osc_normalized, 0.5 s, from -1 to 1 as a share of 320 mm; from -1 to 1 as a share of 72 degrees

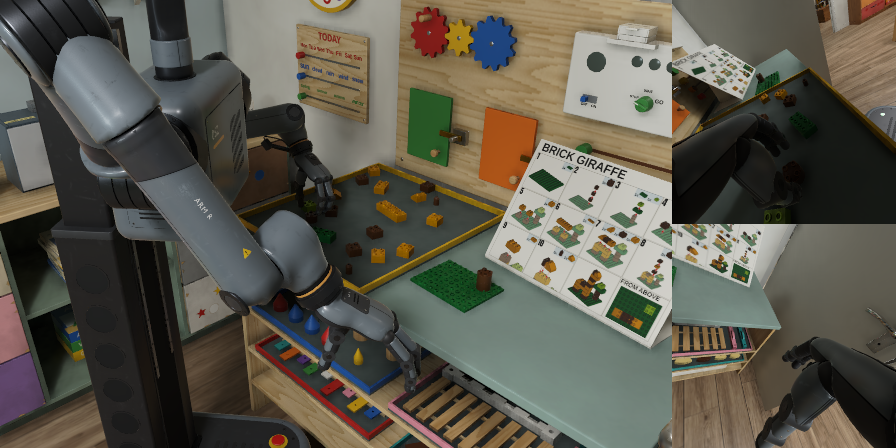R 395 -315 889, 0 0 -100, 100 0 0, 96, tips 17 -13 122, 29 106 123, 6 107 125, -18 107 121. L 193 455 752, -7 -14 -99, -85 53 -1, 51, tips 16 -13 123, 27 -80 125, 6 -80 124, -13 -40 66. Base. Camera 438 -987 1464, -11 88 -47, 99 12 -1

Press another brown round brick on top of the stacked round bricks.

[0.000, 0.000, 0.000, 0.000, 0.000, 0.000, -1.00, 0.000, 0.000, 0.000, 0.000, 0.000, 0.000, 0.000, 0.000, 0.000, 0.000, 0.000, 0.000, 0.002, 0.005, -0.073, 0.002, -0.002, -0.004, 0.29, 0.000, -0.027, 0.000, -0.004, 0.032, 0.000, 0.000, 0.028, 0.000, 0.000, 0.000, 0.000, 0.000, 0.000, 0.000]
